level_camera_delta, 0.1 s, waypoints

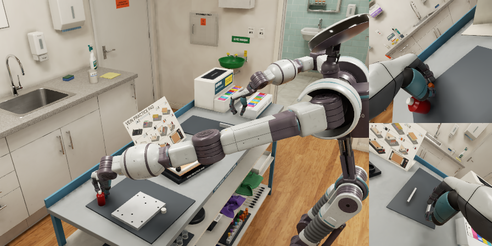R 314 859 1887, 0 100 -1, -83 0 56, 24, tips 21 35 153, 30 80 155, 6 80 154. L -420 993 1281, -5 100 5, 69 7 -72, 19, tips 21 -38 154, 34 -77 155, 9 -77 155. Base. Camera 1023, -1 44 90, 100 3 0

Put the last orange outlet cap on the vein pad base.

R500500500500500500501t500499500i500500500m500499500 L500501500500500500481t500491500i500509500m500509500 B500500500
